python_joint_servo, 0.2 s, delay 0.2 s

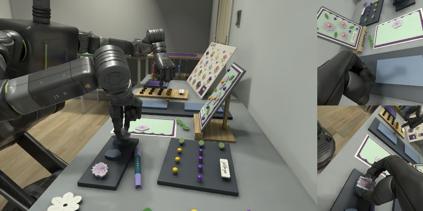R joints 73 49 -48 84 105 -95 -67, 507 -256 49, 0 0 -100, -15 99 0, 23, tips 15 26 125, 24 64 125, 7 64 125, -10 42 60, -21 40 54. L joints 86 48 -65 109 80 -70 10, 514 126 93, 0 0 -100, -66 75 0, 0, tips 21 -44 80, 17 -48 124, 7 -44 74, -10 -40 66, -22 -39 60. Torso joints 179. Base. Camera 763 -785 325, -26 91 -32, 96 28 3
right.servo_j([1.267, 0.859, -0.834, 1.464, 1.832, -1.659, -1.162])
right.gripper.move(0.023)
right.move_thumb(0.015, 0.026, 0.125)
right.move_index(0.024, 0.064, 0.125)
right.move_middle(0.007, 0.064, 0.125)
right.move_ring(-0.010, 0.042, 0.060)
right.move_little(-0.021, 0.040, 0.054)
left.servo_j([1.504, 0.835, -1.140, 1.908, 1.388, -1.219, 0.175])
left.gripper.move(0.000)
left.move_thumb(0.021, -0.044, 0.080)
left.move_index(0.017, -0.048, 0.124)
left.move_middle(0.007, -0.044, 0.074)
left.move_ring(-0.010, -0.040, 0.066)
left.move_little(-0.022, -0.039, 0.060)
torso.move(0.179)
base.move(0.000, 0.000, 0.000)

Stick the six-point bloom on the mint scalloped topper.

right.servo_j([1.315, 0.865, -0.851, 1.464, 1.858, -1.676, -1.140])
right.gripper.move(0.010)
right.move_thumb(0.015, 0.034, 0.123)
right.move_index(0.023, 0.061, 0.125)
right.move_middle(0.006, 0.060, 0.124)
right.move_ring(-0.010, 0.041, 0.062)
right.move_little(-0.021, 0.039, 0.057)
left.servo_j([1.505, 0.835, -1.139, 1.908, 1.389, -1.220, 0.176])
left.move_thumb(0.021, -0.045, 0.081)
left.move_index(0.017, -0.047, 0.124)
left.move_ring(-0.010, -0.039, 0.067)
left.move_little(-0.022, -0.038, 0.060)
